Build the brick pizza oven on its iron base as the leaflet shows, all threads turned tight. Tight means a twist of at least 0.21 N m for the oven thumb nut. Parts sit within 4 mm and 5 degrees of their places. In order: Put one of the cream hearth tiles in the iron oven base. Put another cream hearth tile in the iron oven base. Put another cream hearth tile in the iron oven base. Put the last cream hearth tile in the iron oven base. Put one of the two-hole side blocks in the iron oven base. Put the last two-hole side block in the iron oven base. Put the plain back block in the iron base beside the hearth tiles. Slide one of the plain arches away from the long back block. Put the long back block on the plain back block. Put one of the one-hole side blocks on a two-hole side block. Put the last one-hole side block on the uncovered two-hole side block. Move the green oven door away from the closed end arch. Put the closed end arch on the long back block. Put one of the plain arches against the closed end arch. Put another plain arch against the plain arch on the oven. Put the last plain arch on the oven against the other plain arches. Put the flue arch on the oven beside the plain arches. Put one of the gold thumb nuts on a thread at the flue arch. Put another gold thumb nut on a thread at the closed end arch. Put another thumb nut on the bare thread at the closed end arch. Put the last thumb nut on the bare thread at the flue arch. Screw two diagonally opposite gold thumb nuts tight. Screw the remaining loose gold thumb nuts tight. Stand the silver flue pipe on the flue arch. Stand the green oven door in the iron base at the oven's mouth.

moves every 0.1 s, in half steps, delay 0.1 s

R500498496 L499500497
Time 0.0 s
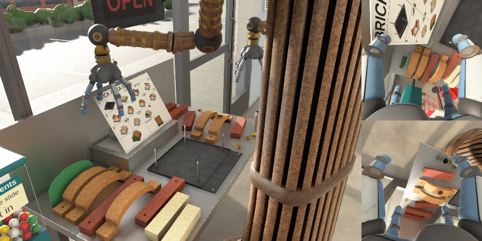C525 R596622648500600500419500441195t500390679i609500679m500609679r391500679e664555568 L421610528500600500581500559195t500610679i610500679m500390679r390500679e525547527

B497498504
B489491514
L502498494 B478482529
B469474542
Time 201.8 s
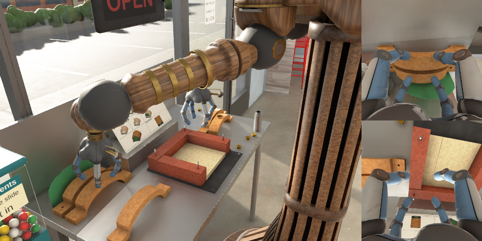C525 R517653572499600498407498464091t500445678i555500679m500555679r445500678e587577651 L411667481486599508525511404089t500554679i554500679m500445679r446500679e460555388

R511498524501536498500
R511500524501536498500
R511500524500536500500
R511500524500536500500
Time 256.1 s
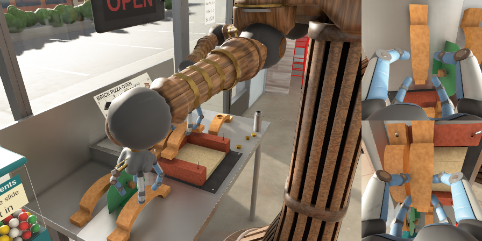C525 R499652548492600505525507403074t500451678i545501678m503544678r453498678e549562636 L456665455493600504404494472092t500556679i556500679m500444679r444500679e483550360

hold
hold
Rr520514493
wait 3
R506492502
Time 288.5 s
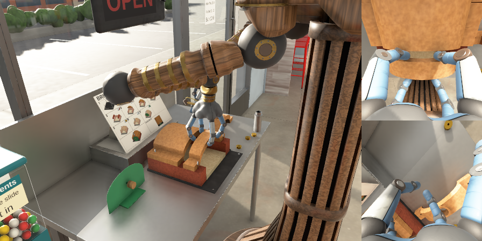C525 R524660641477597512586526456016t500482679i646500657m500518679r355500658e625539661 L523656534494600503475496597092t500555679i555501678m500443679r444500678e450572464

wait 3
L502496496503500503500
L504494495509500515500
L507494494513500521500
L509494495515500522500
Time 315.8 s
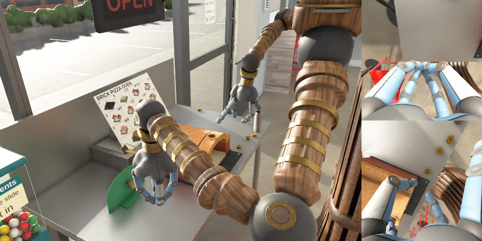C525 R569650570490599506557511419038t500471678i645500659m500528679r354500658e636546641 L478646420500600500474500597005t500512679i513500680m500488679r486500680e541592339

R560540578492526488500
R553556569494522489500
R545570556495516491500
R533582540498508495500
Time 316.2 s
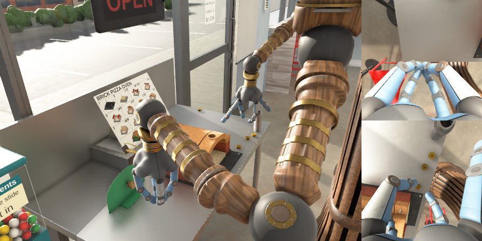C525 R582663588499600500541500409038t500471678i645500659m500528679r354500658e659546641 L478646420500600500474500597005t500512679i513500680m500488679r486500680e541592339

R521584527
R512570512
R507550503
R503526499
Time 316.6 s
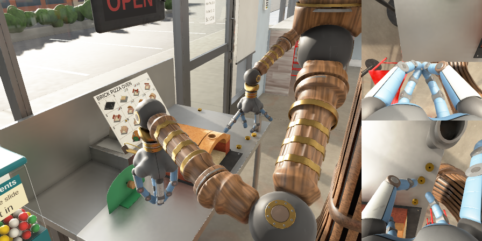C525 R585678592500600500540500408038t500471678i645500659m500528679r354500658e661554640 L478646420500600500474500597005t500512679i513500680m500488679r486500680e541592339

hold
hold
hold
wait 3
R499500497
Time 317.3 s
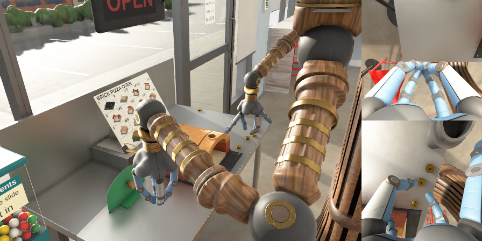C525 R585680592500600500540500409038t500471678i645500659m500528679r354500658e661557640 L478646420500600500474500597005t500512679i513500680m500488679r486500680e541592339

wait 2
R502498501
hold
R503508499
R503524499
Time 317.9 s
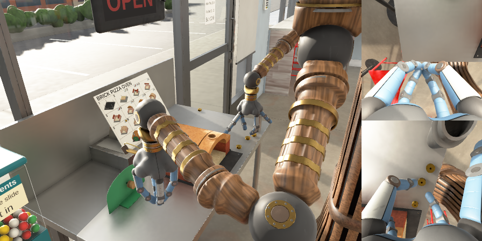C525 R585680592500600500540500409038t500471678i645500659m500528679r354500658e660557640 L478646420500600500474500597005t500512679i513500680m500488679r486500680e541592339

R501534498
R500536500
R503532499
R503526499
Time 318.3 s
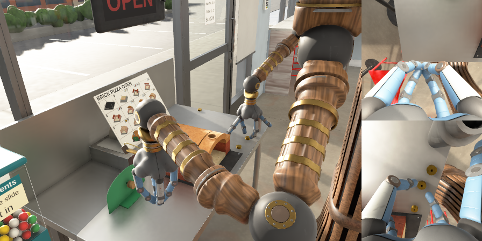C525 R585688591500600500540500409038t500471678i645500659m500528679r354500658e659563639 L478646420500600500474500597005t500512679i513500680m500488679r486500680e541592339

R500516500
R503506499
hold
hold
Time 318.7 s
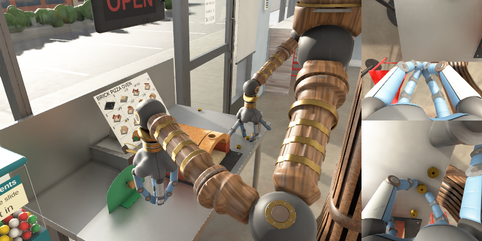C525 R585691591500600500540500409038t500471678i645500659m500528679r354500658e659564639 L478646420500600500474500597005t500512679i513500680m500488679r486500680e541592339

Rt500505501m500494500
Rt500510501
Rt500505500m500494500
Rt500505499m500494499
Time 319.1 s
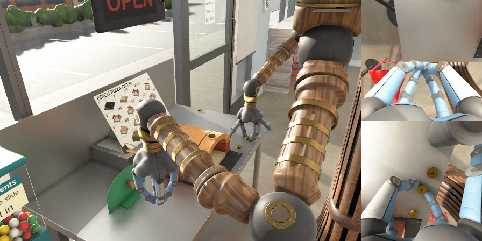C525 R585691591500600500540500409027t500478680i645500659m500524679r354500658e659564639 L478646420500600500474500597005t500512679i513500680m500488679r486500680e541592339

Rt500504498i500500499m500493497r501500501
Rt500508496i497500503m500489494r504500504
Rt500511494i493500506m500485492r509500507
Ri492500506r509500507
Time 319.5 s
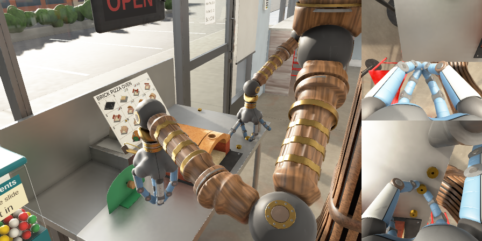C525 R585691591500600500540500409022t500479679i642500662m499521679r357500660e659564639 L478646420500600500474500597005t500512679i513500680m500488679r486500680e541592339

R500488500i491500507m501486493r508500506
R500468500i493500505m502486493r508500506
R501444498i493500505r508500505
R499424497499500502500i496500503r508500505
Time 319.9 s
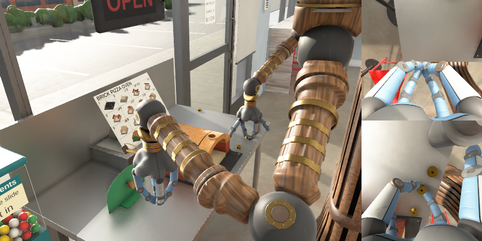C525 R585688592500600500540500408021t500480678i633500668m499521678r366500667e659562639 L478646420500600500474500597005t500512679i513500680m500488679r486500680e541592339

R494412493499496502500i496500502r508500505
R488408488500488500500i499500500r508500505
R479416482501478498500
R475432478499468497500
